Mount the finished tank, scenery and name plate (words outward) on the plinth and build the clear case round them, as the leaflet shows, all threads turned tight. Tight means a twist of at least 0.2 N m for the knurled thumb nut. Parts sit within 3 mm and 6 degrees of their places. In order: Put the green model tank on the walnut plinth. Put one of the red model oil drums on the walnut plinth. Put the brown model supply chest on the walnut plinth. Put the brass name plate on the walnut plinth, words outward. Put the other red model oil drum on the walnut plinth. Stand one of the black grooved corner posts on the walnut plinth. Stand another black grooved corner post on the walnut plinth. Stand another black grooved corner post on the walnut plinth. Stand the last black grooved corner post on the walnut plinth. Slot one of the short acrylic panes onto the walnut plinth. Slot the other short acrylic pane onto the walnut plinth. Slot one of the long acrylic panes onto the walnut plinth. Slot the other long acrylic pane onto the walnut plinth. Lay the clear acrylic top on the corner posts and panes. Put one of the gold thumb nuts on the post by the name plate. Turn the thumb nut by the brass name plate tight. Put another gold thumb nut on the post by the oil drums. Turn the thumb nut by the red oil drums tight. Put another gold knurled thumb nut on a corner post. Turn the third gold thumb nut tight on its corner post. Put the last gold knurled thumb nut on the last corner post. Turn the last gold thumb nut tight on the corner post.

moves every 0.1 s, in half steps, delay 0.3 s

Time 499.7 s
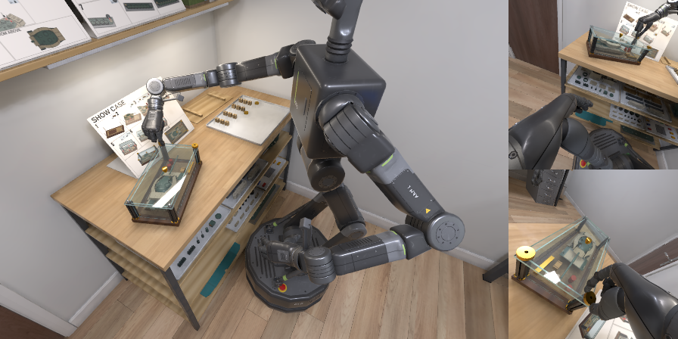C544 R399672461498600496492496400004t503532625i528558625m507545569r490541562l478541555e472618507 L521690357513566574598479502096t515512623i521394624m504394625r487393622l472396602e613639337

Rt513514495
Rt512515495i496486495
Rt511516495
Rt504500500i496501500
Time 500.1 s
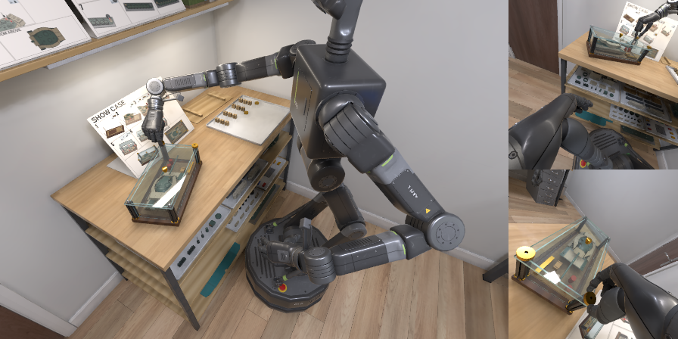C544 R399672461498600496492496400009t508529624i521561625m507545569r490541562l478541555e472618507 L521690357513566574598479502096t515512623i521394624m504394625r487393622l472396602e613639337

Rt503497500i498503500
Rt502495500i499505500
Rt499497499i503503499
Rt491500500i508500500
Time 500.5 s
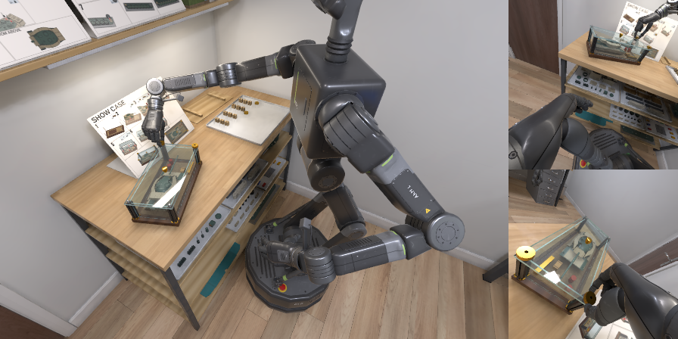C544 R399672461498600496492496400013t513527624i516564626m507545569r490541562l478541555e472618507 L521690357513566574598479502096t515512623i521394624m504394625r487393622l472396602e613639337

Rt486505500i513496500
Rt486507500i513493500
Rt493508500i507492499
Rt502511499i499489498
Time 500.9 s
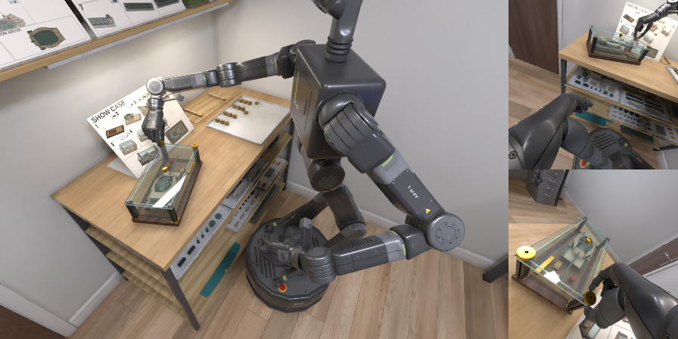C544 R399672461498600496492496400017t509524624i521567625m507545569r490541562l478541555e472618507 L521690357513566574598479502096t515512623i521394624m504394625r487393622l472396602e613639337

Rt510514498i493486496
Rt512514498i492486495
Rt513509499i494490496
Ri494490496
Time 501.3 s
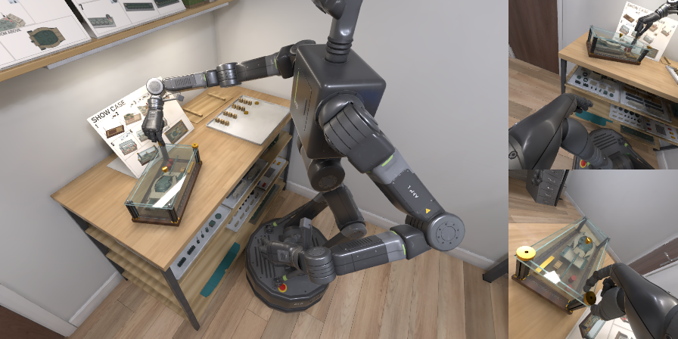C544 R399672461498600496492496400002t500533624i530557625m507545569r490541562l478541555e472618507 L521690357513566574598479502096t515512623i521394624m504394625r487393622l472396602e613639337

Rt514509498i494490495
Rt514510497i493489495
Rt514511497i493489495
Rt514513496
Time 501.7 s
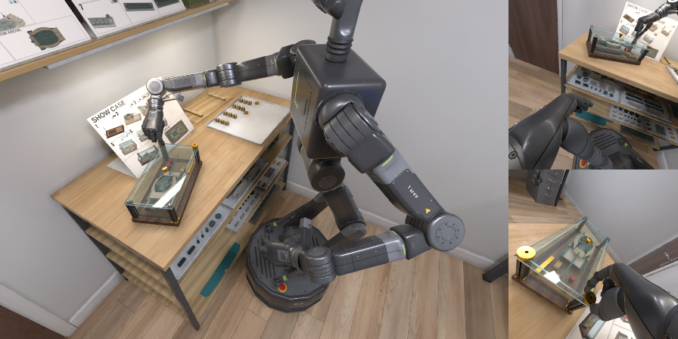C544 R399672461498600496492496400003t502533624i527557625m507545569r490541562l478541555e472618507 L521690357513566574598479502096t515512623i521394624m504394625r487393622l472396602e613639337

Rt514514496i495487495
Ri496486495
Rt512516495
Rt507512497i499489496
